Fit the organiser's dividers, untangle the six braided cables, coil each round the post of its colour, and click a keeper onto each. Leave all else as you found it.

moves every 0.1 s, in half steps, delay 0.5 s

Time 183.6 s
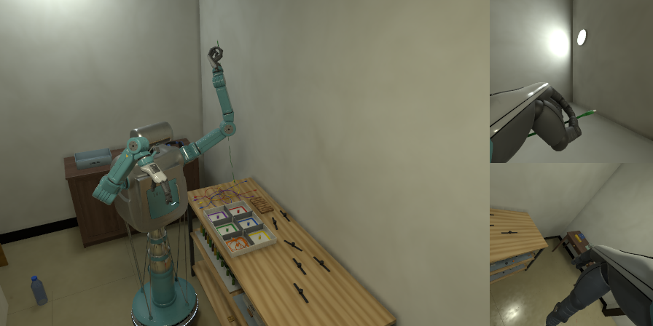C527 R421691544500600500573500432096t515488623i521606624m504606625e359699561 L467578775541420544580510441000t518462607i519449608m507456565e482690734

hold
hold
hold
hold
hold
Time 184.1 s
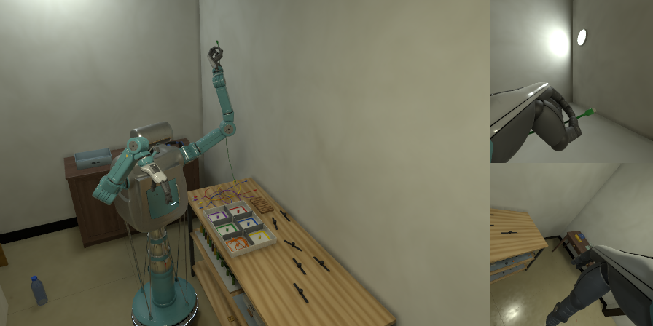C527 R421691544500600500573500432096t515488623i521606624m504606625e359699561 L467578775541420544580510441000t518462607i519449608m507456565e482690733

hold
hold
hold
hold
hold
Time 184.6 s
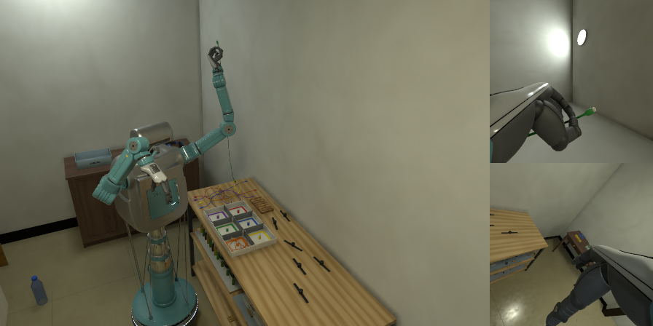C527 R421691544500600500573500432096t515488623i521606624m504606625e359699561 L467578775541420544580510441000t518462607i519449608m507456565e482690733

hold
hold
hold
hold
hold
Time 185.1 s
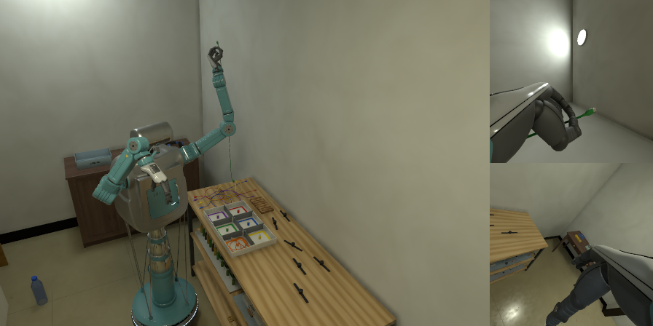C527 R421691544500600500573500432096t515488623i521606624m504606625e359699561 L467578775541420544580510441000t518462607i519449608m507456565e482690733

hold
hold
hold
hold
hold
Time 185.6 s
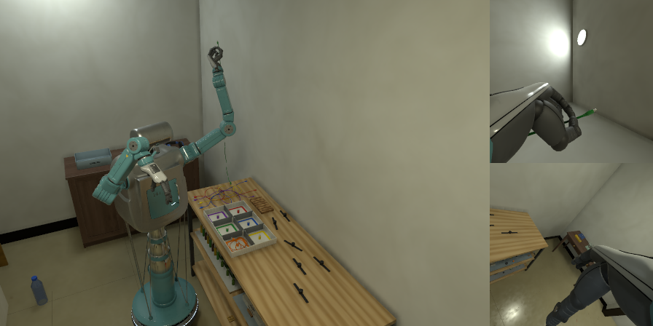C527 R421691544500600500573500432096t515488623i521606624m504606625e359699561 L467578775541420544580510441000t518462607i519449608m507456565e482690733

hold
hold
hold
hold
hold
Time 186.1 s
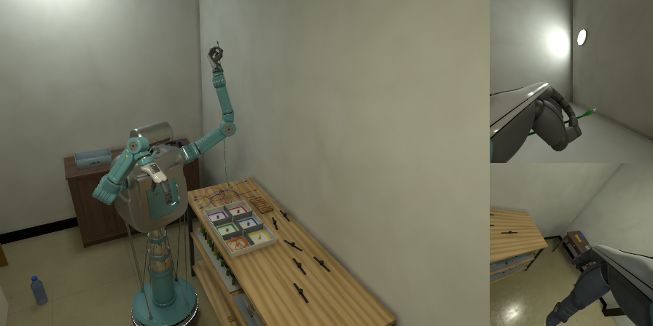C527 R421691544500600500573500432096t515488623i521606624m504606625e359699561 L467578775541420544580510441000t518462607i519449608m507456565e482690733

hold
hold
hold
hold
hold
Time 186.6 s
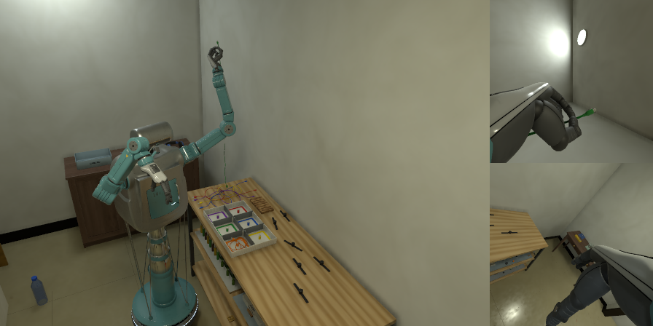C527 R421691544500600500573500432096t515488623i521606624m504606625e359699561 L467578775541420544580510441000t518462607i519449608m507456565e482690733

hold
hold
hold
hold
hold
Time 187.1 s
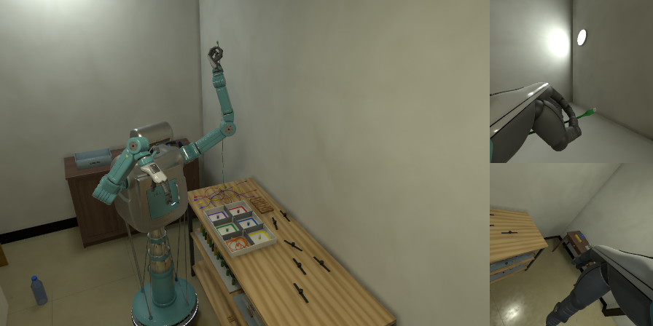C527 R421691544500600500573500432096t515488623i521606624m504606625e359699561 L467578775541420544580510441000t518462607i519449608m507456565e482690733

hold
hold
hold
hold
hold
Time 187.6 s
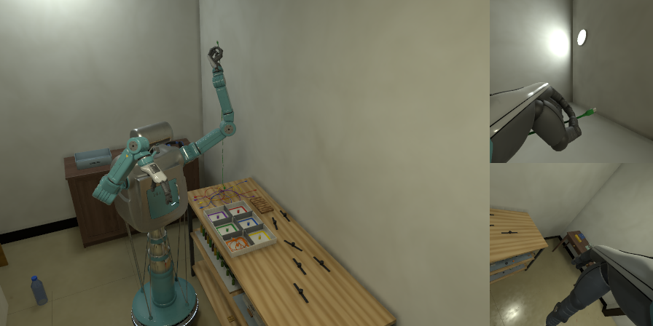C527 R421691544500600500573500432096t515488623i521606624m504606625e359699561 L467578775541420544580510441000t518462607i519449608m507456565e482690733

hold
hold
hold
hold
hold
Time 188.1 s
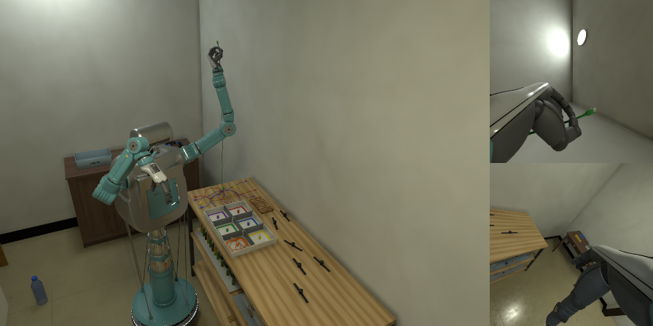C527 R421691544500600500573500432096t515488623i521606624m504606625e359699561 L467578775541420544580510441000t518462607i519449608m507456565e482690733

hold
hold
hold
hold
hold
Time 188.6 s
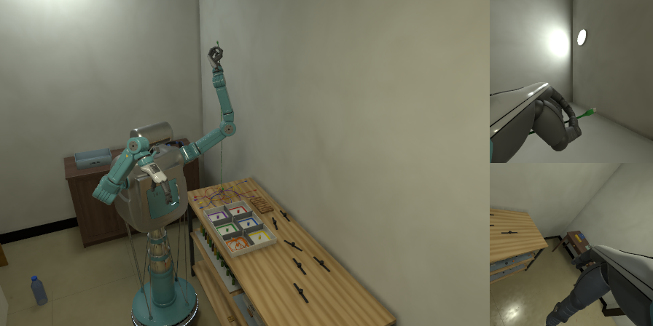C527 R421691544500600500573500432096t515488623i521606624m504606625e359699561 L467578775541420544580510441000t518462607i519449608m507456565e482690733

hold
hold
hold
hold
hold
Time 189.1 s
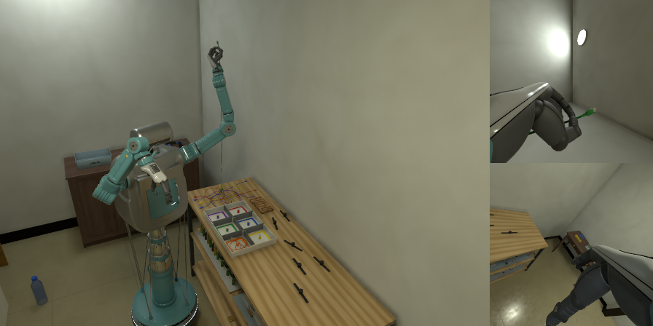C527 R421691544500600500573500432096t515488623i521606624m504606625e359699561 L467578775541420544580510441000t518462607i519449608m507456565e482690733

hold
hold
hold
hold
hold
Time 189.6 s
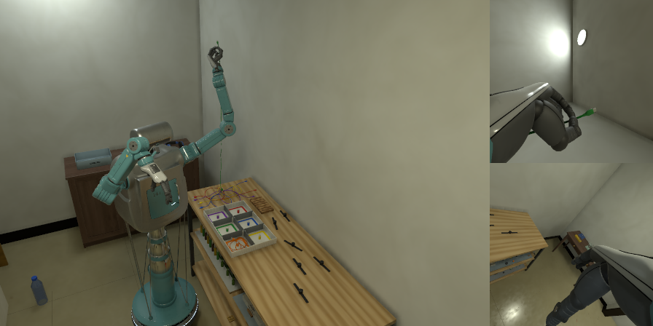C527 R421691544500600500573500432096t515488623i521606624m504606625e359699561 L467578775541420544580510441000t518462607i519449608m507456565e482690733

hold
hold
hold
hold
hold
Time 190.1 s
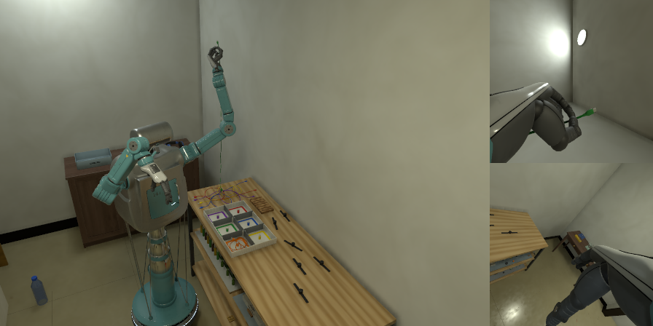C527 R421691544500600500573500432096t515488623i521606624m504606625e359699561 L467578775541420544580510441000t518462607i519449608m507456565e482690733

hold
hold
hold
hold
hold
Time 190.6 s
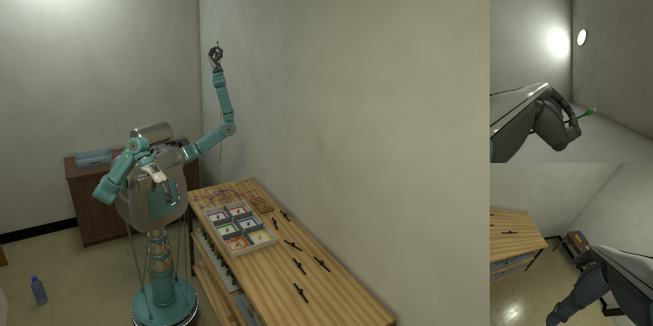C527 R421691544500600500573500432096t515488623i521606624m504606625e359699561 L467578775541420544580510441000t518462607i519449608m507456565e482690733

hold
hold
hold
B498501500
B489504500
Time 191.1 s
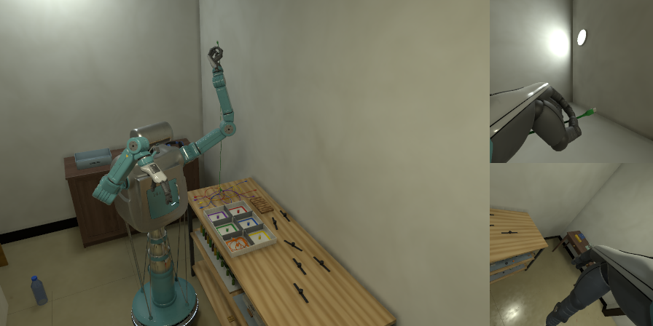C527 R421691544500600500573500432096t515488623i521606624m504606625e359699561 L467578775541420544580510441000t518462607i519449608m507456565e482690733

B476509499
B462515499
B452519499
Lt500496498i501504498 B446520499
Lm500500501 B446520498
Lm500500502 B450519498
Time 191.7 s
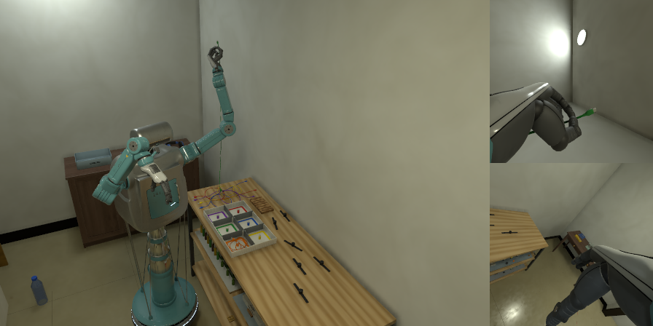C527 R420692546500600500573501432096t515488623i521606624m504606625e356700565 L466578776542420543580510441000t518462607i519449608m507456565e480690738

Lm500500503 B458517499
B469512499
B482507499
hold
hold
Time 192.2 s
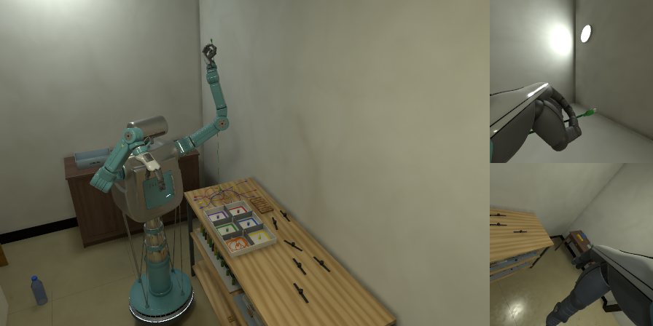C527 R408691570500600500573500432096t515488623i521606624m504606625e345699587 L454578801542420544580510441000t518462607i520449608m507456565e469690759

hold
hold
hold
hold
hold
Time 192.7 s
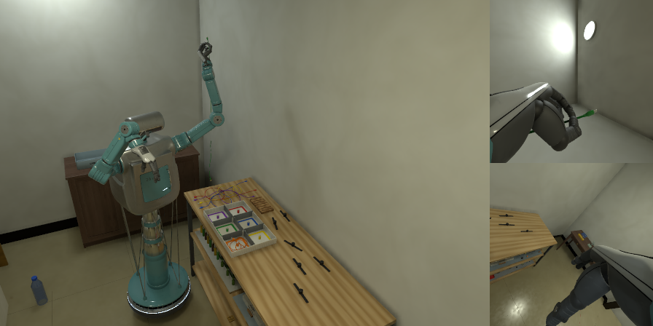C527 R400691585500600500573500431096t515488623i521606624m504606625e338700601 L447578816542420543580510441000t518462607i520449608m507456568e463690773

hold
hold
hold
hold
hold
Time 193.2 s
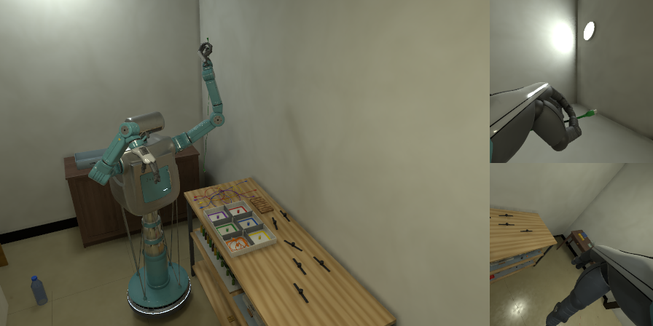C527 R400691584500600500573500431096t515488623i521606624m504606625e338699601 L448578814542420543580510441000t518462607i520449608m507456568e463690772

hold
hold
L501500494497502501500
L506500483494506501500
L510500464489512503500
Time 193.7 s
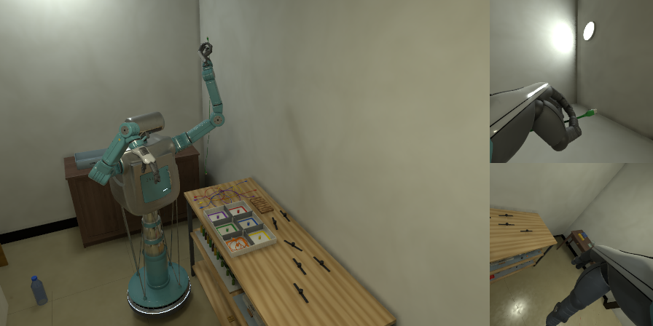C527 R400691584500600500573500431096t515488623i521606624m504606625e338699601 L448578814542420543580510441000t518462607i520449608m507456568e463690772

L515500448483518504500
L520500430480524506500
L525500414479528508500
L531500397478534510500
L535500383477538511500
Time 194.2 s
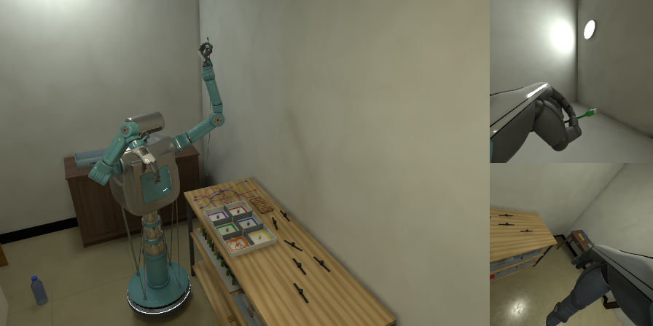C527 R400691584500600500573500431096t515488623i521606624m504606625e338699601 L449578813543421544579509439000t518462607i520449608m507456568e463689771

L535498374477542514500
L536498372482546515500e446466415
L535500374486548515500e445470426
L536500377491550515500e442474434
L538500378495554516500i500504497
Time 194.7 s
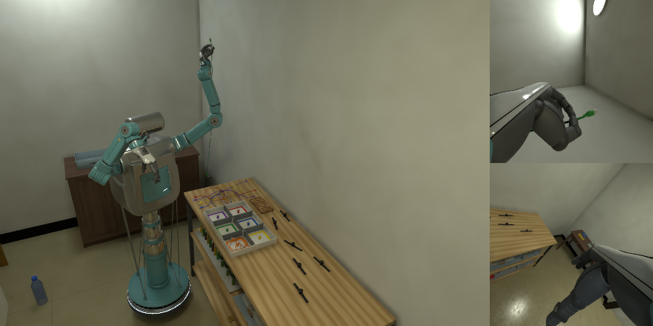C527 R400691584500600500573500431096t515488623i521606624m504606625e338699601 L455579794557431545563501422000t518462607i520449608m507456568e461683752

L537500375499554513500t500495497m500500499
L537500375503554511500i501505497m500500498
L539500376505554508500
L540502377507552504500m500500498
L540502377509548501500
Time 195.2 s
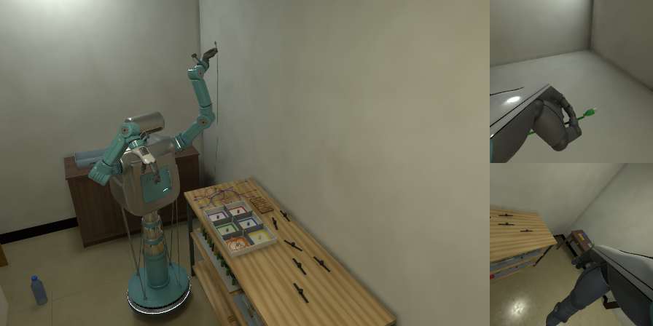C527 R400691584500600500573500431096t515488623i521606624m504606625e338699601 L466579761580446527527493404000t518462607i520449608m507456568e448675730

L538500378509542496500e493506484
L537500382510538495500e501506491
L534502394511532493500e507506497
L532502407511528490500e508508495
L524500426510520487500e510512495
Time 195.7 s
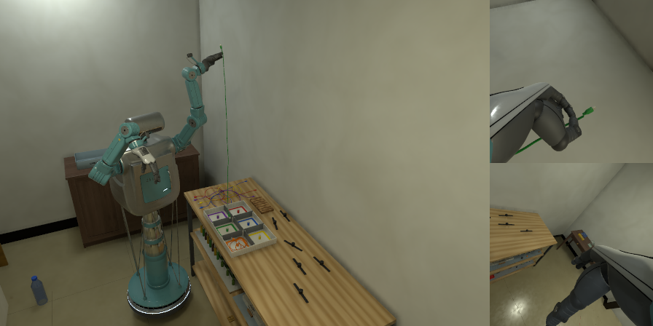C527 R400691584500600500573500431096t515488623i521606624m504606625e338700601 L478580723586453481476496403000t518462607i520450608m507456565e436674717

L519500442508514486500e511514493
L514500462508508486500i500504497
L509500477507504488500t499496498i500503498m500500501
L504498490505502491500m500500502
L502500497502500497500t500496498
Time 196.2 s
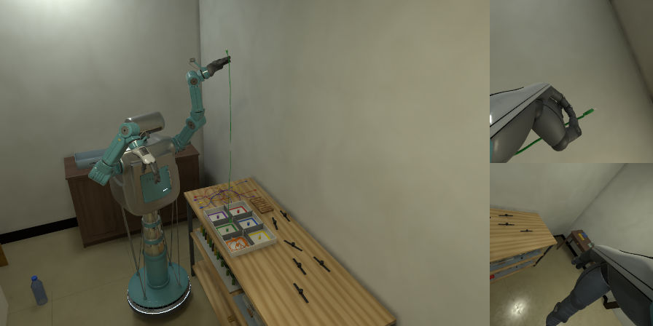C527 R400691584500600500573500431096t515488623i521606624m504606625e338699601 L487580694574452453449507414000t518462607i520450608m507456565e437675715

Lm500500502
hold
hold
hold
hold
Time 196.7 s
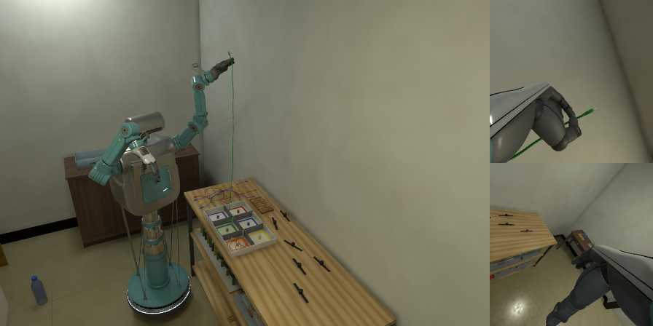C527 R401691584500600500573500431096t515488623i521606624m504606625e338699601 L489580686566448446446517418000t518462607i519449608m507456566e440678715

hold
hold
hold
hold
hold
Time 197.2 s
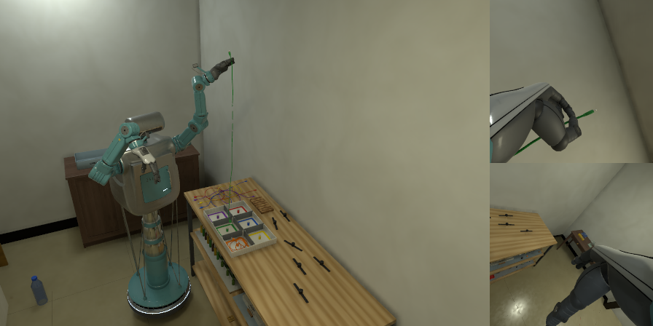C527 R401691584500600500573500431096t515488623i521606624m504606625e338699601 L489580686566448446446517417000t518462607i519449608m507456567e440678715

hold
hold
hold
hold
hold
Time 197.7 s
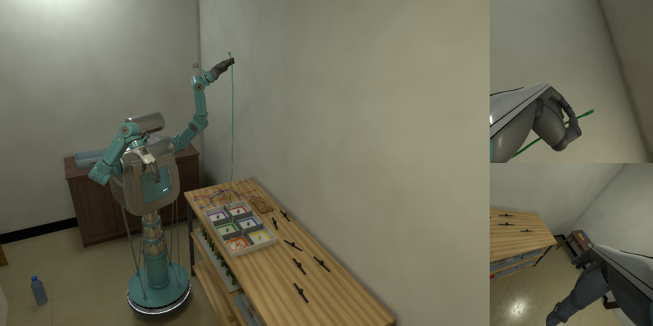C527 R401691584500600500573500431096t515488623i521606624m504606625e338699601 L489580686566448446446517417000t518462607i519449608m507456567e440678714

hold
hold
L494500501
L488500500
L482500498
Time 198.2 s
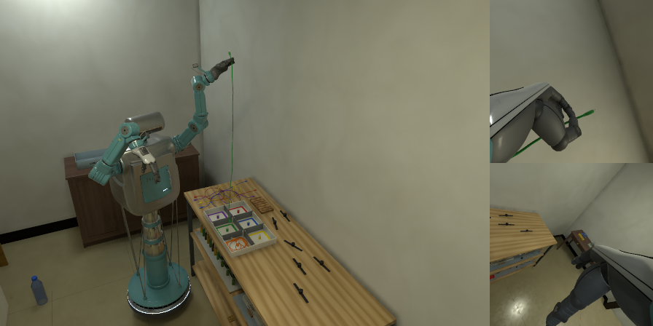C527 R400691584500600500573500431096t515488623i521606624m504606625e338699601 L489580686566448446446517417000t518462607i519449608m507456567e440678714

L479502499
L478502501
L480502502
L478500501
L478500501
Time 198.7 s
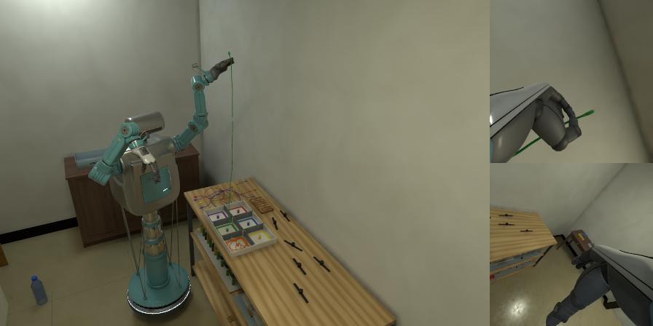C527 R401691584500600500573500431096t515488623i521606624m504606625e338699601 L488580687566448446446517417000t518462607i519449608m507456567e440678714

L477500500e502500504
L478502501e504498505
L478500501e501500503
L478500501
L477500500
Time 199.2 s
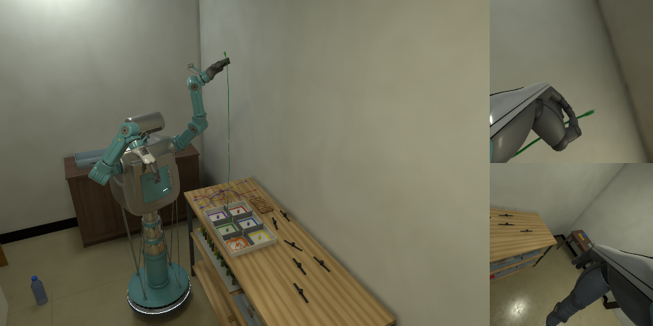C527 R401691584500600500573500431096t515488623i521606624m504606625e338699601 L483580687566448446446517418000t518462607i519449608m507456567e439679713

L478502501
L478502501
L478502501e498498503
L478500501e500496507
L480500502e499496506
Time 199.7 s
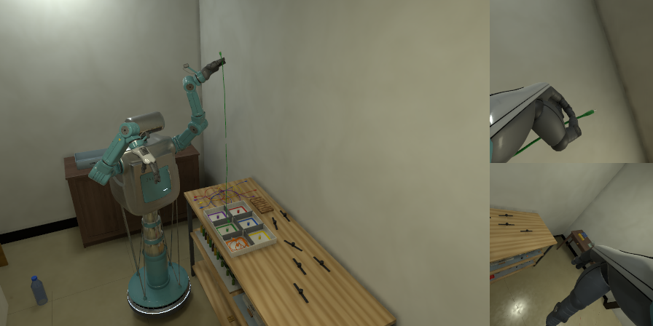C527 R401691584500600500573500431096t515488623i521606624m504606625e338699601 L477580687566448446446517417000t518462607i519449608m507456567e439679713

L481500500e499496502
L486500501
hold
L497500501
hold
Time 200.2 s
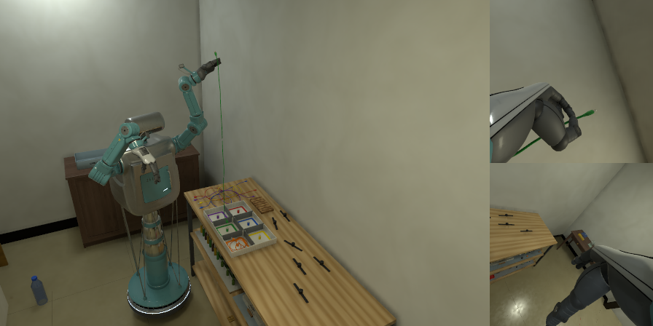C527 R400691584500600500573500431096t515488623i521606624m504606625e338700601 L471581687566448446446517417000t518462607i519449608m507456567e439679713

hold
hold
hold
hold
L500508500
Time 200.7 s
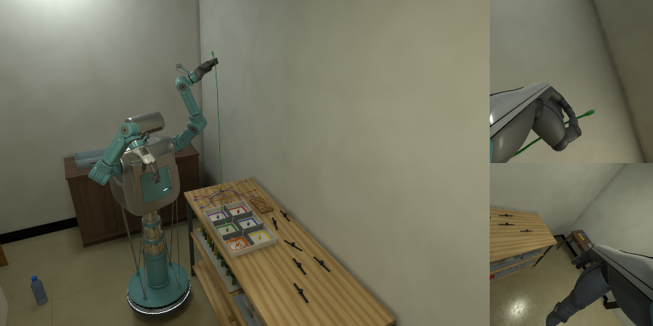C527 R400691584500600500573500431096t515488623i521606624m504606625e338699601 L468581687566448446446517417000t518462607i519449608m507456567e438678713

L500518500
L503526499
L503530499
L503526502499500502500
L504520505498502503500
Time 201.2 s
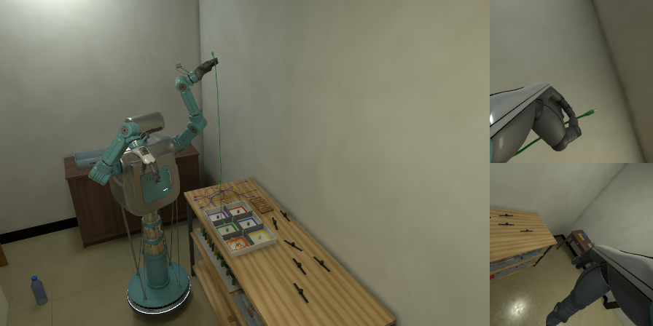C527 R400691584500600500573500431096t515488623i521606624m504606625e338699601 L468581687566448446446517418000t518462607i519449608m507456567e438678713

L510518511497504505500
L515518514496506507500
L522518518493506507500
L522518521492506509500e519508514
L523518524494508510500e525504525
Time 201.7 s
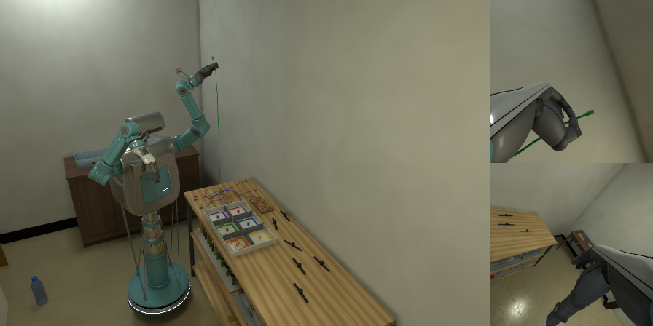C527 R401691584500600500573500431096t515488623i521606624m504606625e338699601 L469587687566448446446517418000t518462607i519449608m507456567e443684711

L524516529495508509500e525504525
L530514539495506509500e529504532
L538514545496506507500e534506537
L553510547495506504500e536514536
L569510545e534524525
